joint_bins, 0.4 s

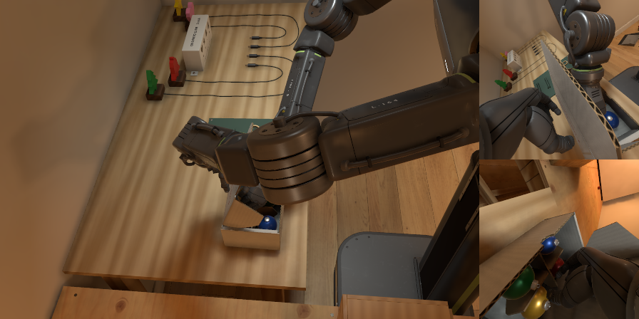R joints 50 10 -104 71 15 -33 8, 481 56 63, 50 -21 -84, 13 98 -17, 12, tips 12 22 104, 13 57 105, 5 37 62, -8 34 55, -18 33 50. L joints 84 22 -122 71 121 -43 -51, 517 88 187, -12 25 -96, -6 96 26, 25, tips 12 -13 104, 12 -66 105, 5 -37 62, -8 -34 56, -18 -33 50. Torso joints 934. Base. Camera 344 646 983, 15 -61 -78, -99 -12 -10

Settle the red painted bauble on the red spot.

127 126 129 125 127 129 128 38 128 128 128 128 128 128 128 128 128 128 128 128 128 128 128 128 128 128 128 128 128 128 80 128 128 128 128 128 128 128 128 128 128 128 128 128 128 128 128 128 128 128
